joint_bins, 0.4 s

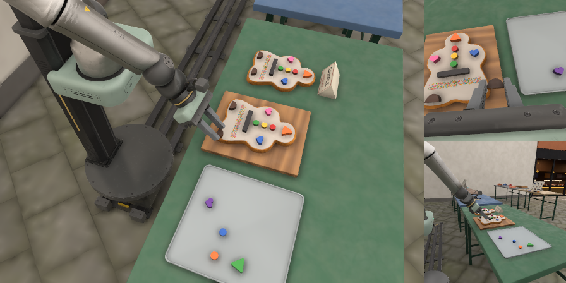R joints 86 40 67 140 -143 24 -73, 480 -162 91, 68 -5 -73, -8 -100 0, 30. Torso joints 447. Camera 624 -662 783, -17 55 -82, 95 31 1

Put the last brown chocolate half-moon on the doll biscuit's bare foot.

102 151 124 141 117 166 136 59 128
